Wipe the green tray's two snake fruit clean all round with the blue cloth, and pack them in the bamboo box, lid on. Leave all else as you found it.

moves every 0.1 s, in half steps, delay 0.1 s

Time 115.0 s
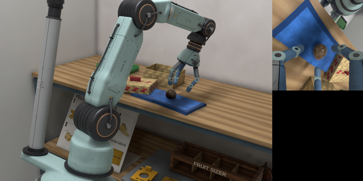C520 R546616590462592490413468537076t500454647i540523647m460523647e503541543

R496502506512490516500
hold
hold
hold
R496508504500490500500t500504499i497498500m503498500
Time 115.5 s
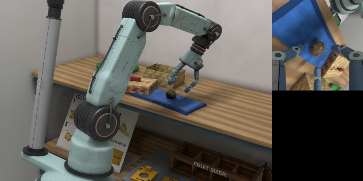C520 R545616591456589493414460531076t500454647i540523647m460523647e505542544

R490514506500480502500t500506499i496498500m504498500
R486522504498478500500i496498500m504498500
R484528500498480500500t500505500i496498500m505498500
R482532498500488500500t500504500i496497500m505498500
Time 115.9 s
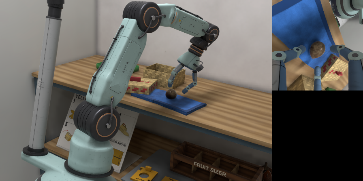C520 R543620592457589487411460519067t500459646i537521647m463521647e505543546

R486530496t500504500i496497500m504497500
R490518498t500504500i496497500m504497500
Rt500504500i495498500m504497500
R500500500t500504500i495498500m505497500
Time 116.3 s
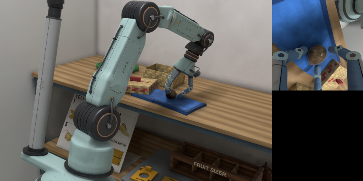C520 R540625591457589485410460516057t500464646i532518647m468518647e505542546

Rt500504500i495498500m505497500
Rt500504500i496497500m505497500
Rt500504500i496497500m505497500
Rt500501500i498498499m503499499
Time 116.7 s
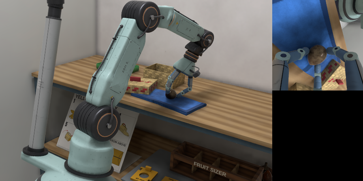C520 R540625591457589485410460516047t500468646i528516647m473516647e505542546

Rt500505498i492496497m508496497
Rt500509497i487493495m513493495
Rt500511496i486492494m514492494
Ri487492495
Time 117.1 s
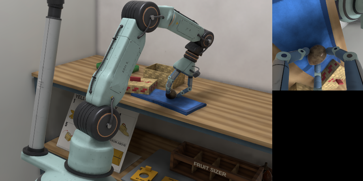C520 R540625591457589485410460516044t500470646i526515646m474515646e505542546

R498496500
R486480498506506500500
R474468496512512500500m512493495
R474476494526526496500
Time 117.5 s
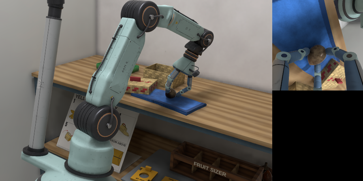C520 R538622591457590489411459518043t500470646i526515646m475514646e501539543

R478492494536538494500
R480500490540542492500
R480504492542542490500
R478504492542542488500
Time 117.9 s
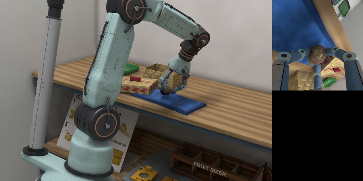C520 R533621591463589525415456531043t500470646i526515646m475514646e486532530

R476504494540542486500
R476504494538542482500
R478504494534540480500
R482504494528534484500
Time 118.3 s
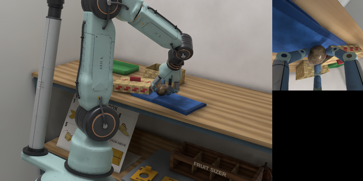C520 R529621590487579560422455543043t500470646i526515646m475514646e466529520

R486504496520524488500
R492502498512514494500
R498500500504504498500
hold
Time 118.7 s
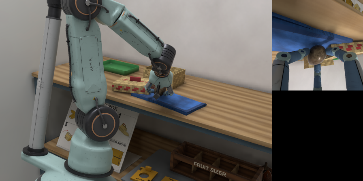C520 R527622590503571571426454549043t500470646i526515646m475514646e459530516

R500500500
R500502498
R504510496
R510520494498500502500
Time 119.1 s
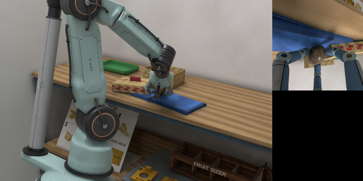C520 R527622590503571571426454549043t500470646i526515646m475514646e460530516

R522516488496500502500
R530504486494498504500
R526500492486496510500
R522500500478494516500
